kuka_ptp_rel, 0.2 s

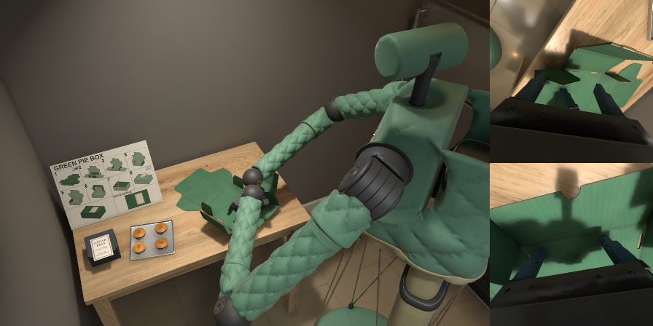R joints 50 31 -90 99 52 -76 79, 618 -45 15, 0 0 -100, 11 99 0, 106. L joints 31 38 -68 115 23 -81 -27, 609 88 92, 36 -3 -93, 93 -10 36, 91. Torso joints 931. Base. Camera -87 1062 1466, 42 -62 -66, -85 -53 -3

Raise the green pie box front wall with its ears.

R: GRIP(106.4)
L: GRIP(90.0)
